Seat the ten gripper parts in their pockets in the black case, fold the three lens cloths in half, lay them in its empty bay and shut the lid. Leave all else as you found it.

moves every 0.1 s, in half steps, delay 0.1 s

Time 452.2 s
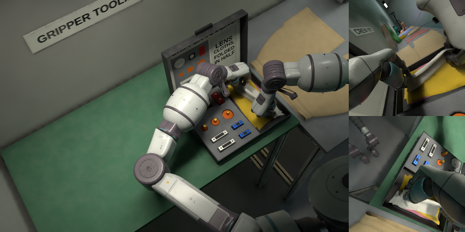C561 R587856449545585529428553456000t520549654i530564655m506562655e691790442 L560854483521597514421526444000t521449651i531433654m506435652e468825367

R497504497 L495510496
R497504497 L494510498
R497504497501500498500 L493510496
L493510496e495498493
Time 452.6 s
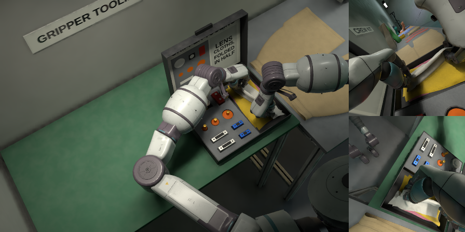C561 R586857449545585529428553456000t520549654i530564655m506562655e690791442 L559857482521597514421526444000t521449651i531433654m506435652e468826366

R497504497 L494510495
R497504497 L495508496
hold
hold
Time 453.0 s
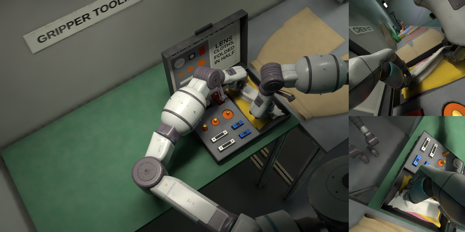C561 R586858448545584530428554456000t520549654i530564655m506562655e689791442 L557858482521597514421526444000t521449651i531433654m506435652e467826365

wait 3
Rt503525490i499483493m501492495 Lt502484494i498512495m500502499
Rt502513495i500494497m500501498 Lt501495498i499503498m500495501
Rt501493498i500510500m500514499 Lt501510501i499490500m499486502
Rt501482500i500518499m500520500 Lt501519502i500484501m499482502
Rt501480500i500519499m500519500 Lt501521503i500483502
